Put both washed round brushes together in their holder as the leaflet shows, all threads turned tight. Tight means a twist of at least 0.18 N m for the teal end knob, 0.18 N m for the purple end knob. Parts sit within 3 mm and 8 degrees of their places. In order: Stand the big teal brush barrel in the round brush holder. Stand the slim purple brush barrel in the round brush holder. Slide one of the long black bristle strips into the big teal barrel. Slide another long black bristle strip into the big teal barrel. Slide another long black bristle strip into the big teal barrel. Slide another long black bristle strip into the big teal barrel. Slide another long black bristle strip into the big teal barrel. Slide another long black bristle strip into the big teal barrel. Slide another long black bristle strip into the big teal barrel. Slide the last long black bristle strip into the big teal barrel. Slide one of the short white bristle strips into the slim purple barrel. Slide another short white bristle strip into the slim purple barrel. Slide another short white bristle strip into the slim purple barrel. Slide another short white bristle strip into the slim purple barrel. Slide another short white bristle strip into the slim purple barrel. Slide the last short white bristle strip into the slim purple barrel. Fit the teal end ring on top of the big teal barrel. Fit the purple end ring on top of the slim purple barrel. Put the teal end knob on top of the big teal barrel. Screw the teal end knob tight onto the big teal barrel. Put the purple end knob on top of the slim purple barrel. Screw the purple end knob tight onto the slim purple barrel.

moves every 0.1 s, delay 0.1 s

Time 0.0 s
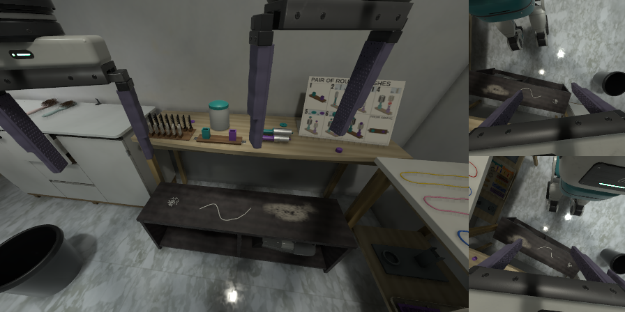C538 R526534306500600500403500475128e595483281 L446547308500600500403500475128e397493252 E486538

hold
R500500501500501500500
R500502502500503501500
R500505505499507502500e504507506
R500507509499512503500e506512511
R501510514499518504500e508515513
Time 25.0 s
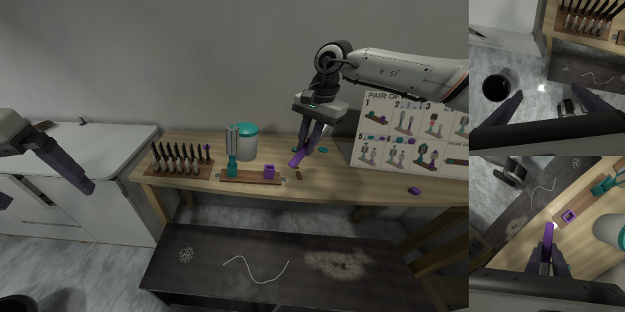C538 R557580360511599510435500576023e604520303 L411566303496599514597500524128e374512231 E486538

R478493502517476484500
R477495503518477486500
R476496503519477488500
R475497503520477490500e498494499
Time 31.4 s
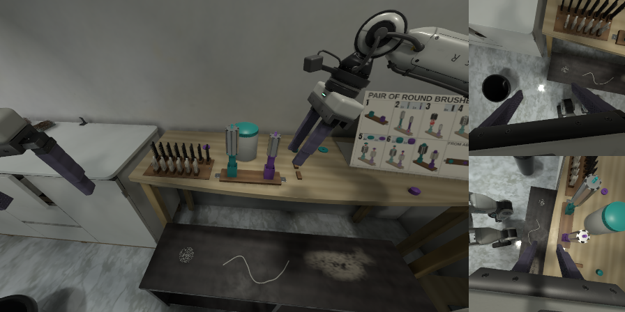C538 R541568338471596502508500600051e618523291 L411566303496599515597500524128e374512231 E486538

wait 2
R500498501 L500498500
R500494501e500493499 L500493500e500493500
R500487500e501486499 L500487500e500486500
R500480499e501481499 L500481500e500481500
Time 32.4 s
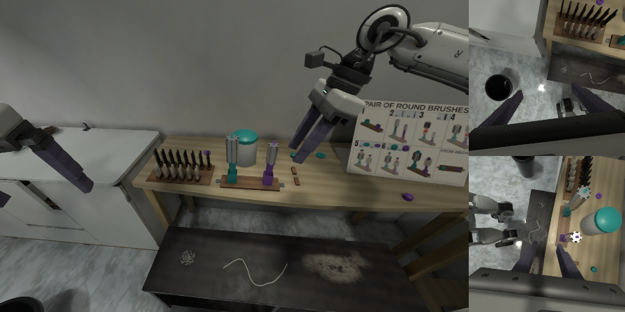C538 R541567338471596502508500600051e618521291 L411564303496599515597500524128e374510231 E486538

R500480500e500480499 L500480500e500480500
R500481500e501481499 L500481500e500481500
R500481500e501481500 L500481500e500481500
R500480500e501480500 L500480500e500480500
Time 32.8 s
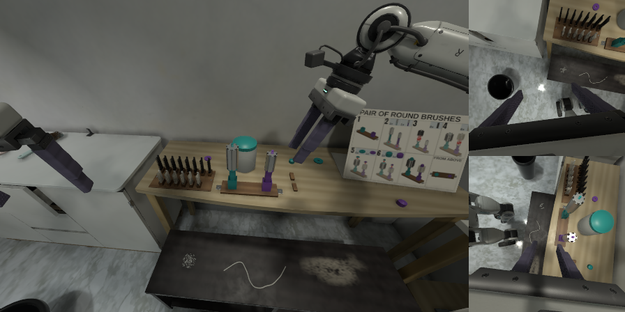C538 R541567338471596502508500600051e618521291 L411564303496599515597500524128e374510231 E486538

R500480500e501480499 L500480500e500480500
R500481500e501481499 L500481500e500480500
R500482500e501481500 L500482500e500480500
R500485500e502481499 L500485500e499481499
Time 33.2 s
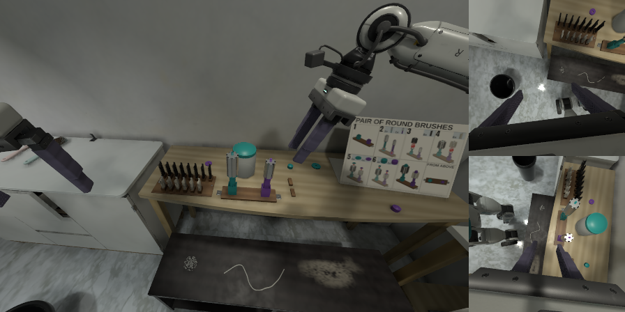C538 R541567338471596502508500600051e618521291 L411564303496599515597500524128e374510231 E486538

R500491500e502487499 L500491500e499487499
hold
L500500500
hold
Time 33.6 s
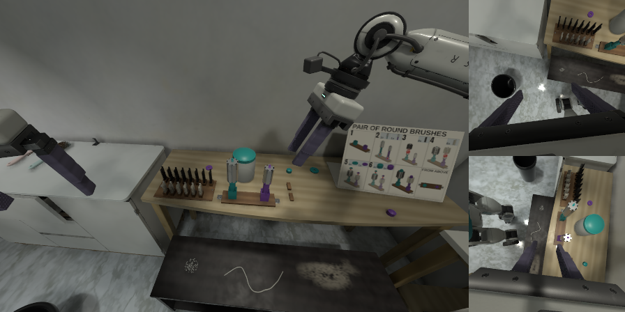C538 R541569338471596502508500600051e618523291 L411566303496599515597500524128e374512231 E486538

hold
hold
B500500498
B500500490
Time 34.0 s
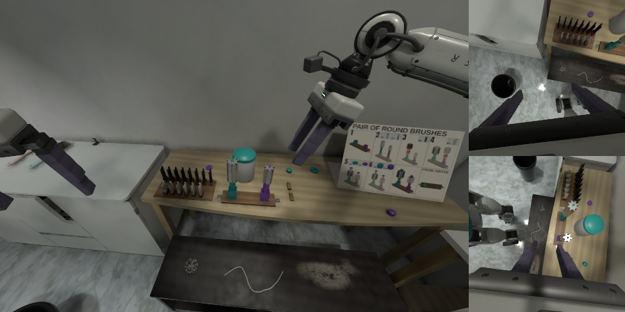C538 R541569338471596502508500600051e618523291 L411566303496599515597500524128e374512231 E486538

B500500478
R501500500 B500500466
R502500500 L501500501 B500500455
B500500446
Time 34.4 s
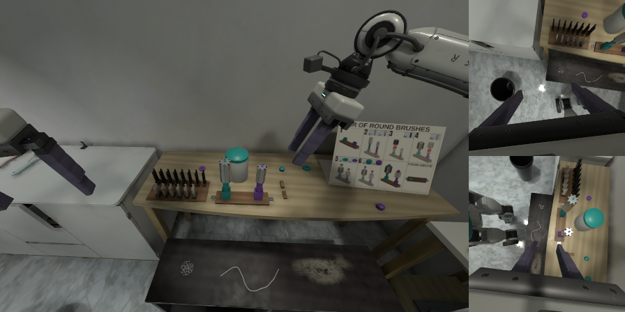C538 R542569338471596502508500600051e620523289 L411566303496599515597500524128e374512233 E486538

B500500438
B500500431
L501499500 B500500426
R501500499 L501499501 B500500424
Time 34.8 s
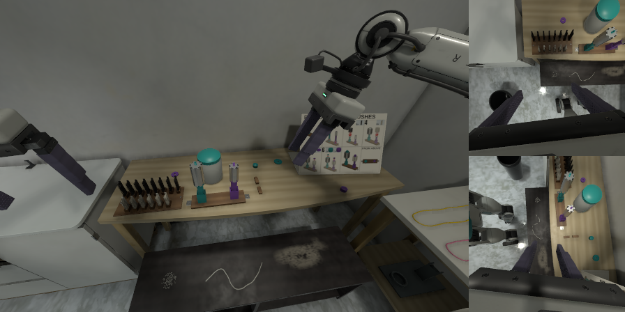C538 R542568338471596502508500600051e620523288 L411566303496599514597500524128e375512235 E486538

B500500424
L500500500 B500500425
B500500428
B500500434
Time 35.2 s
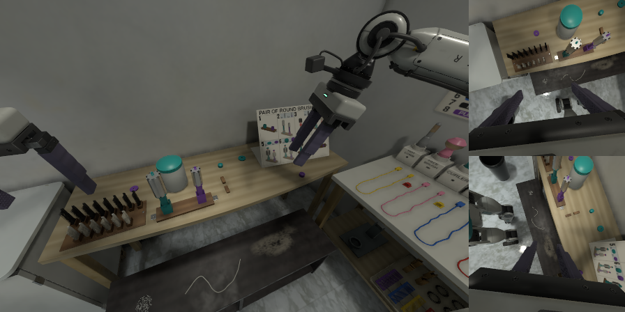C538 R542569338471596502508500600051e620523288 L411566304496599514597500524128e375512235 E486538

B500500441
R499500500 B500500450
L499500499 B500500460
B500500471
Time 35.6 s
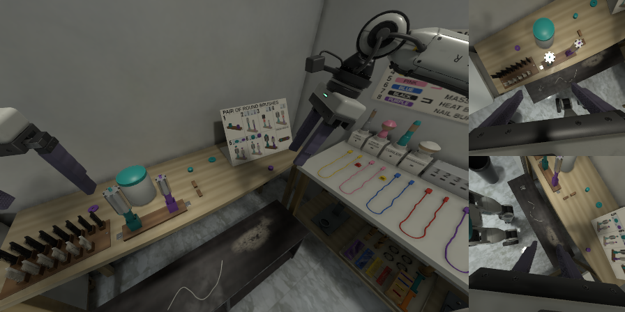C538 R542569338471596502508500600051e619523289 L411566304496599514597500524128e374512233 E486538

R499500500 B500500482
R498500501 L499500499
hold
hold
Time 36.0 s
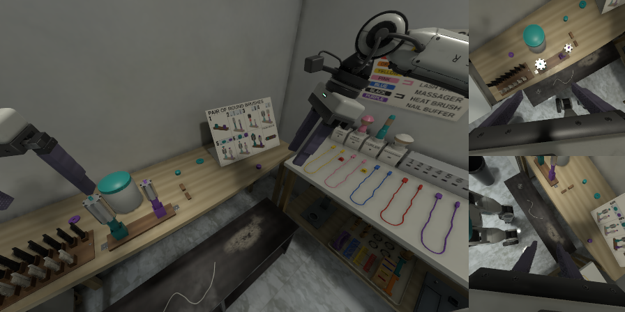C538 R541569338471596502508500600051e618523291 L411566303496599514597500524128e374512231 E486538

hold
hold
R500500500 E504501
E522503
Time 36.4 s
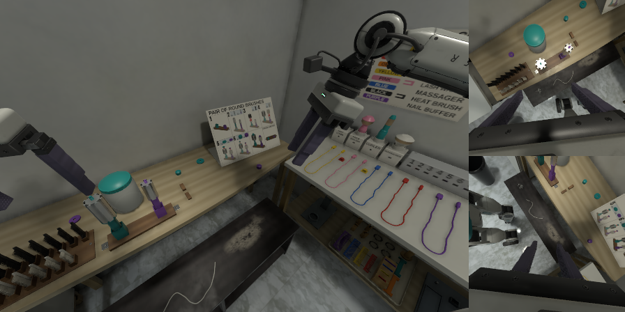C538 R542569338471596502509500600051e618523291 L411566303496599515597500524128e374512231 E486538

E552507
E585512
E613517
E629519
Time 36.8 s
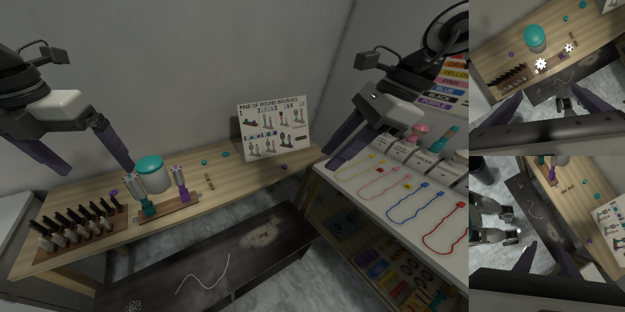C541 R572568321473596511538500592051e630522253 L437565327501599515600500494128e379511270 E503541

E630519
E615517
E587513
E552507
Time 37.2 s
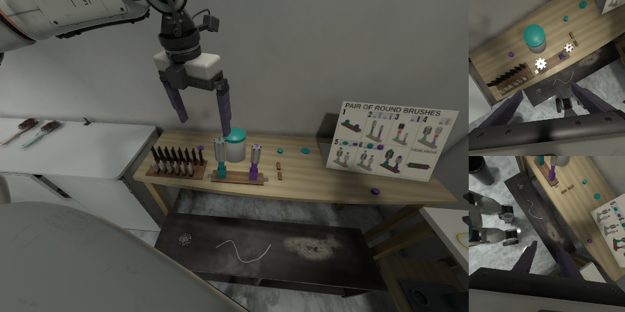C545 R606566276482596523579500562051e624521188 L492564347508599513584500445128e414510326 E533545

hold
hold
hold
hold
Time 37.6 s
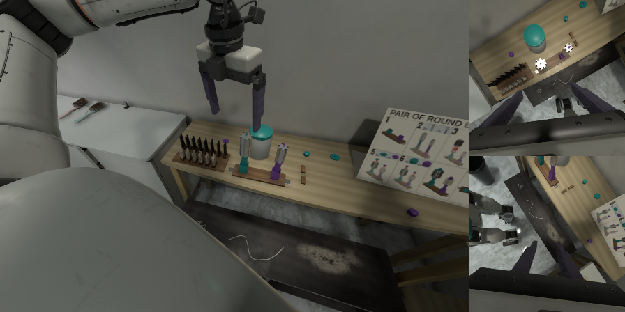C546 R610566267484596524584500555051e620520177 L502564348509599512579500438128e422510333 E538546

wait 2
L498508507499498500491
L496517515499496501472
L493528524498494502500
L491536530497492502460
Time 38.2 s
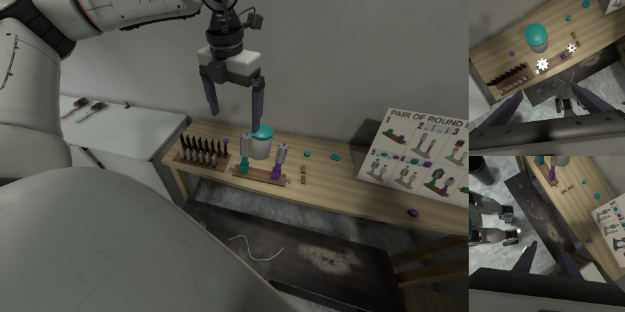C546 R610566267484596524584500555051e620520177 L501569352508599511581500442111e422513334 E538546

L490541535497490502478
L489542537497489502475
L489543537497490502500e507512506
L489543537498490501478e511511507
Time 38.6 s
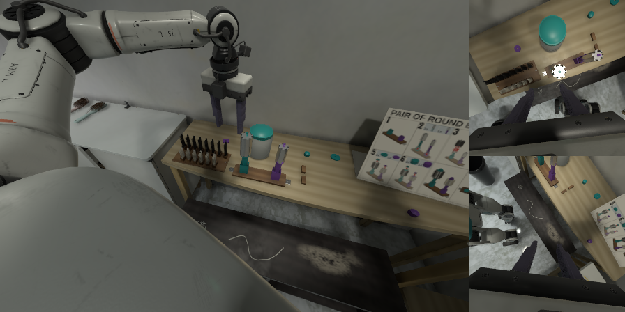C546 R610566267484596524584500555051e620521177 L496587368503600506589500455056e425519337 E538546

L490543537498490501500
L490543536498490501487
L491543531498491501500
L494540524498493501500
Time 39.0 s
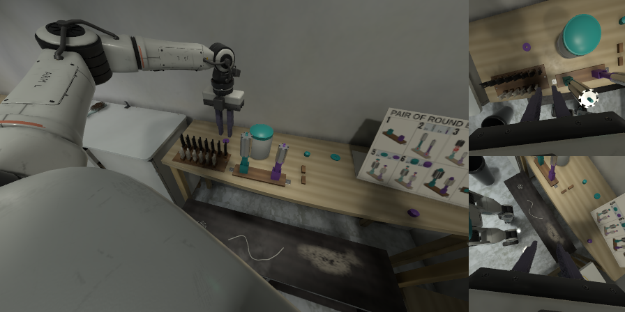C546 R610566267484596524584500555051e620520177 L492606383500600501595500468023e432526341 E538546

L497532514
L500523506
L500512501
hold
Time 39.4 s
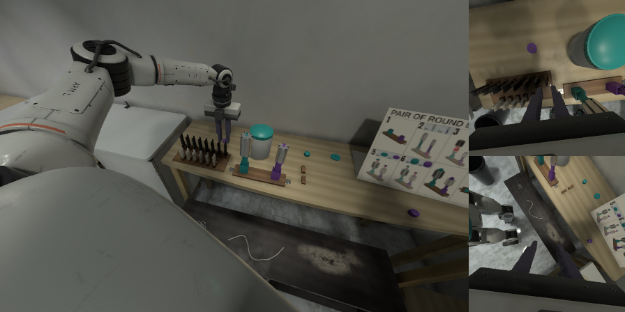C546 R610566267484596524584500555051e620520177 L490619388499600499596500473023e436531342 E538546

hold
L501499500
hold
hold
L500506500
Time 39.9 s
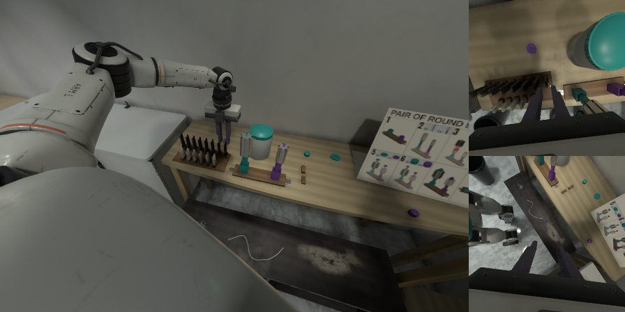C546 R610566267484596524584500555051e620520177 L490619388500600500596500473023e435530342 E538546

L500513500
L500517500
L500517500
L500515500
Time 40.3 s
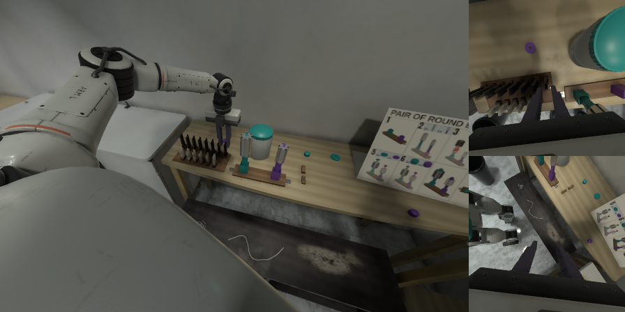C546 R610566267484596524584500555051e620520177 L490625388500600500596500472023e437533342 E538546

L500512500
L500507500
hold
hold
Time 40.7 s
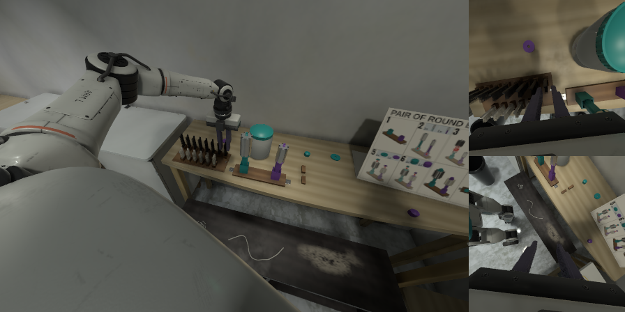C546 R610566267484596524584500555051e620520177 L490629388500600500596500472023e437535343 E538546

L500500500500499500477
hold
hold
hold
hold
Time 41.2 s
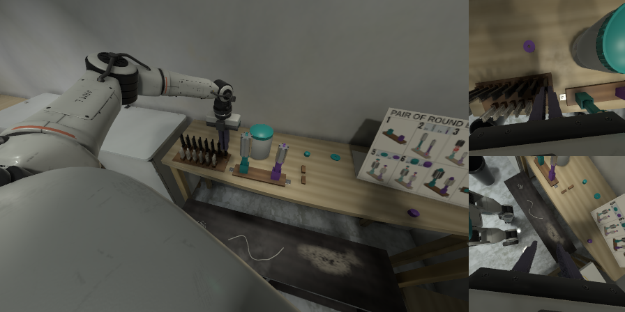C546 R610566267484596524584500555051e620520177 L490629388500600500596500473006e437535343 E538546

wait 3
L500488500
L500475500500501500500e495487498
L501461500500506500500e494482497
L503455499500513500500e495481497
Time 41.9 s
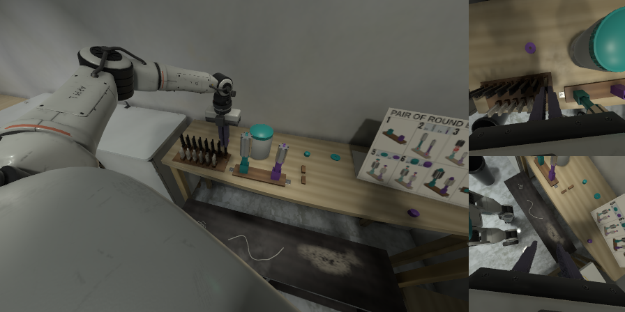C546 R610566267484596524584500555051e620520177 L491619388500600500595500470006e435530342 E538546

L505458497500526500500
L507466496499537500500
L508472497499542501500
L509473497500543500500
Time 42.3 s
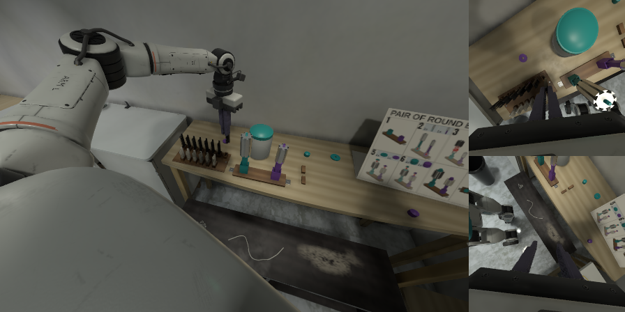C546 R610566267484596524584500555051e620521177 L493603387500600500569500428006e435525341 E538546

L508473496500543500500
L507473496500543500500
L508473496500544500500e506489499
L509474496500544501500
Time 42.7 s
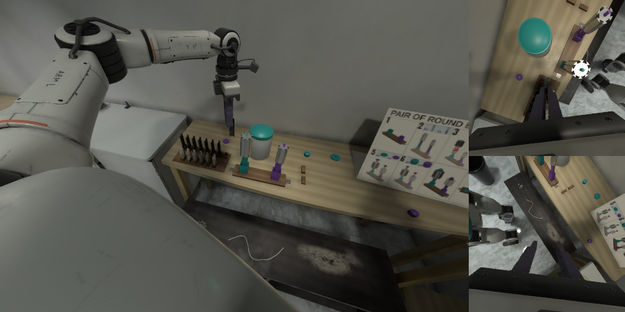C546 R610566266484596524584500555051e620520177 L497591385500600500510500401006e436521341 E538546

L509473496500543501500
L508473496499543500500
L508474496499543500500
L509475496500544500500
